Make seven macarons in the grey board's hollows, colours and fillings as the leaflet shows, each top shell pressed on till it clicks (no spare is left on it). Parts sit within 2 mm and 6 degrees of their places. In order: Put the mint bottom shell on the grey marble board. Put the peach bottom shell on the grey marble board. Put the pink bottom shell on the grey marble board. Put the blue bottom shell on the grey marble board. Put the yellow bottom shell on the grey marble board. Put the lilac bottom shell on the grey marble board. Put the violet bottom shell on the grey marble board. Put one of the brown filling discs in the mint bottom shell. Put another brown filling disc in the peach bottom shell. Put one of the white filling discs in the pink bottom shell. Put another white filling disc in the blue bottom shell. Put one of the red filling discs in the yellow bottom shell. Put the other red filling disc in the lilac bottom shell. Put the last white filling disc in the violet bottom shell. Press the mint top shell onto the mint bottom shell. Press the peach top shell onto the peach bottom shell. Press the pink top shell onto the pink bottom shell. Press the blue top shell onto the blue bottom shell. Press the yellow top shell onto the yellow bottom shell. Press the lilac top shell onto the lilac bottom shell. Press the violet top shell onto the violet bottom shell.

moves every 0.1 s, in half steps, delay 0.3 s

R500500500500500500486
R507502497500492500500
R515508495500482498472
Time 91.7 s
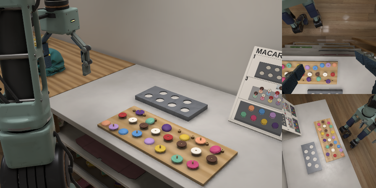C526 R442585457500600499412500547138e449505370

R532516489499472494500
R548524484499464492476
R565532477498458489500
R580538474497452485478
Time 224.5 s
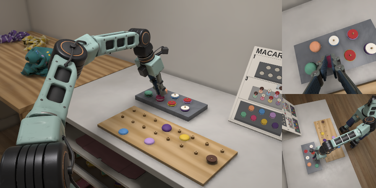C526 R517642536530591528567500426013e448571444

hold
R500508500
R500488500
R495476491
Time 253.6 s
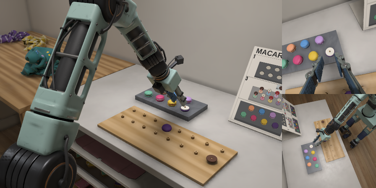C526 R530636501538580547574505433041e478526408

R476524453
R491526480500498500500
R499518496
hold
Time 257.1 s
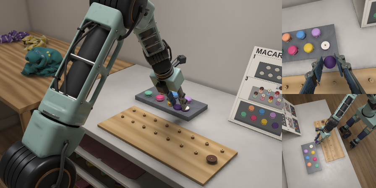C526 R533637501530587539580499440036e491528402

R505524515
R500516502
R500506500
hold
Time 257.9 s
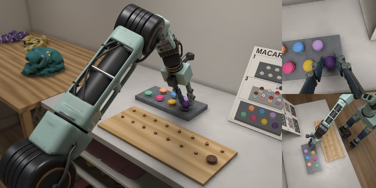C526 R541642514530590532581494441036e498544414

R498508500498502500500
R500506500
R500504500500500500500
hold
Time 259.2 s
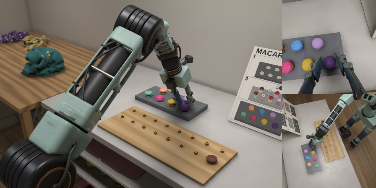C526 R540645514530590531580494441042e498544414

R500480500
R500480500
R498486500
hold
hold
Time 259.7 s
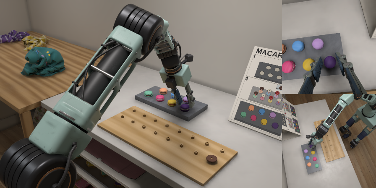C526 R540642514530590531580494441042e498544414

R500500500500500500471
hold
hold
hold
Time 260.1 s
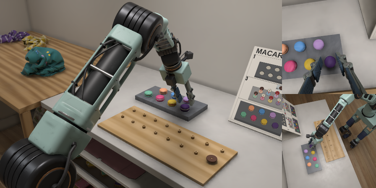C526 R539641514530590531580494441042e497543413

hold
hold
R500502500
R500508500
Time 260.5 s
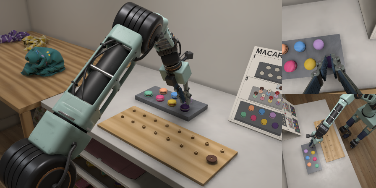C526 R540641514530590531580494441013e497543413

R500516498
R498522498
R499526496
R499530496
R499532496
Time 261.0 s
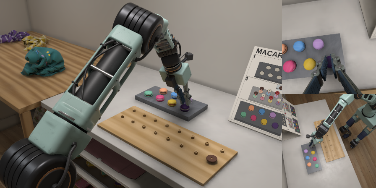C526 R539642514530590532580494441013e498543414

hold
hold
R502508498
R502486498
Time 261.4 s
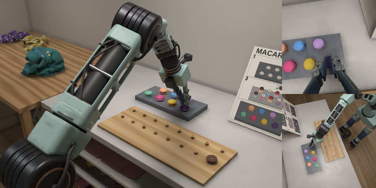C526 R539642514531589533580494441014e497543414

R504468501
R500446500
R494428499502498502500
R489410496504498503537
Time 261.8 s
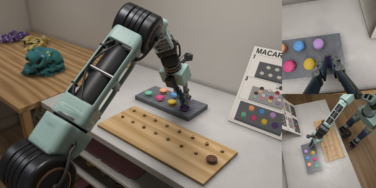C526 R539642513530590531580494441013e497543413

R469406490506498503500
R445420488506498503500
R435454487504498503500
R435484487
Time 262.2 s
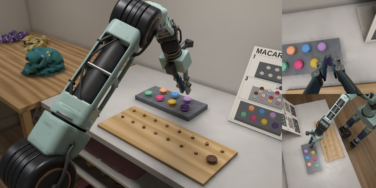C526 R538626513529590533581496441015e496537409

R449500491502500502500
R465502494
R485502495
R494500499500498500500
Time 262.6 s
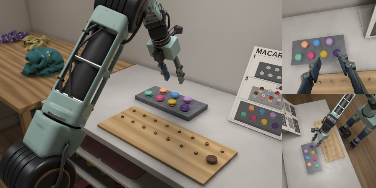C526 R526615510527589536582499442050e490527402

hold
hold
R504490511500500500493
R510482526502500500500
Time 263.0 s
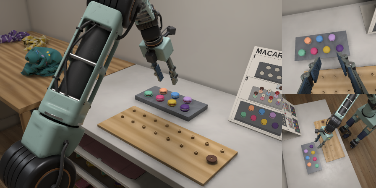C526 R521615509526589537582500442050e487525401

R520488556502500498500
R534498585505502497500
R540514605505502497500
R540528607507502495500
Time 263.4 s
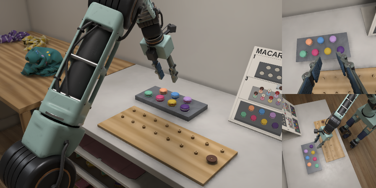C526 R522613512526589538582500443043e488526402

R533560587507502493500
R524586561509500494500
R514588535509500494500
R507576516
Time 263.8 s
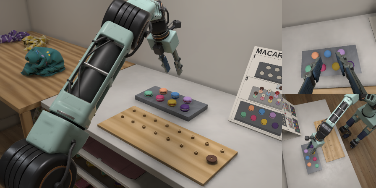C526 R530616533528587540581500442043e491544419

R501554504505500497500
R502538500
R500518500
hold
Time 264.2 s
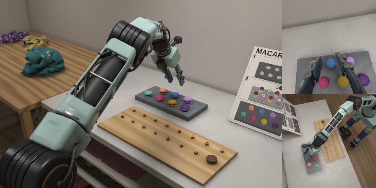C526 R533633541531585543581500441043e491556427

hold
hold
R498510500
R498520502
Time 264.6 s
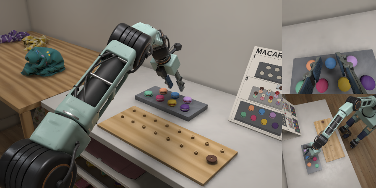C526 R533638542532584544581500441043e491557428

R498526502
R498522502
R498516500
R500510500
hold
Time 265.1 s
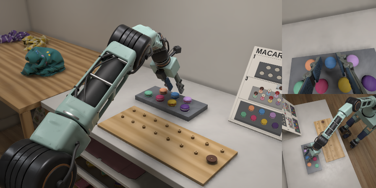C526 R532642542532584544581500441043e491559428

hold
R500500500500500500490
hold
hold
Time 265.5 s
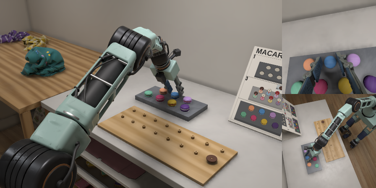C526 R532644542532584544581500441043e491559429

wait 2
R500500498
hold
R500500498
R500500498500500500510
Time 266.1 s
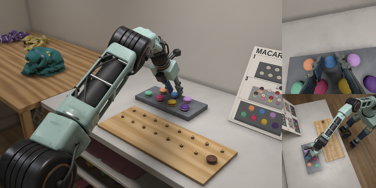C526 R532644542532584544581500441036e491559429

R500500498500500500507
R500500500
hold
hold
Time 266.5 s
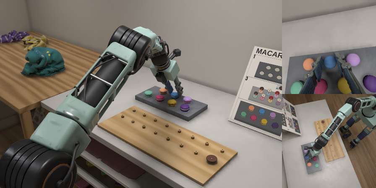C526 R532644541532584544581500441037e492559428

hold
R500480500500500500507
R498458500
R496428497498500502500
R491408494495500503500
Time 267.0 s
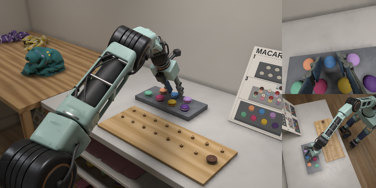C526 R532644541532584544581500441043e492559428

R475398481493500505500
R453404469493498505500
R432432458493498505500
R420468449
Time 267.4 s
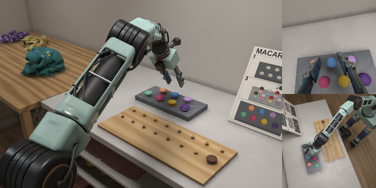C526 R531630541531585543581500441050e491554426

R425492452495500503500
R438498459495500503500e487462471
R456502472495500503500e495478481
R473504481495500503500e495488491
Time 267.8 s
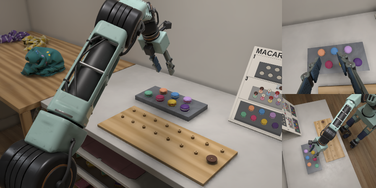C526 R518615532528587540582500442050e486539418

R487502492
R494502497
hold
hold
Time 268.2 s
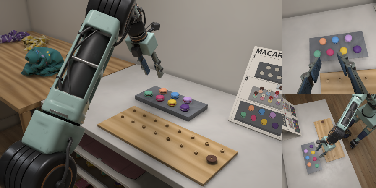C526 R508615525527589538581500442050e483533413

hold
hold
hold
hold
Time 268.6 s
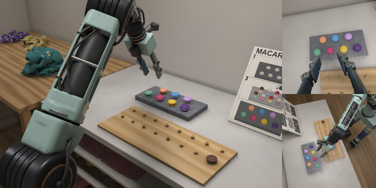C526 R507615525526589537582500442050e483532413

hold
hold
hold
hold
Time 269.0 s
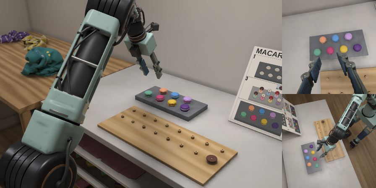C526 R507615525526589537582500442050e483533413

done
